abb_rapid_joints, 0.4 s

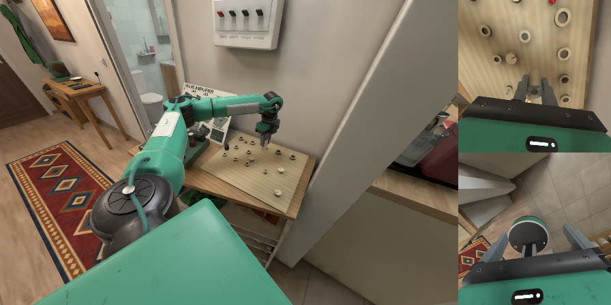R joints 84 38 -61 105 -88 115 -114, 551 -186 250, 0 0 -100, 0 -100 0, 110. L joints 87 61 -87 87 -91 90 -67, 630 446 107, 0 0 -100, 100 -6 0, 25. Torso joints 604. Base. Head 52 40. Camera 108 68 564, 47 60 -64, 79 -62 0
T_ROB_R: MoveAbsJ [84.3,38.4,-61.3,105.3,-87.8,115.4,-113.8], vmax, fine, tool0;
T_ROB_R: g_MoveTo 110.0;
T_ROB_L: MoveAbsJ [87.3,60.7,-86.9,86.7,-91.4,90.2,-67.3], vmax, fine, tool0;
T_ROB_L: g_MoveTo 25.1;
Set_torso [603.6];
Set_base [0.0,0.0,0.0];
Set_head [51.9,39.9];

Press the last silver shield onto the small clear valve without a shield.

T_ROB_R: MoveAbsJ [84.3,38.4,-61.3,105.4,-87.8,115.4,-113.7], vmax, fine, tool0;
T_ROB_L: MoveAbsJ [88.5,61.5,-86.3,87.3,-90.9,91.8,-67.5], vmax, fine, tool0;
T_ROB_L: g_MoveTo 14.9;
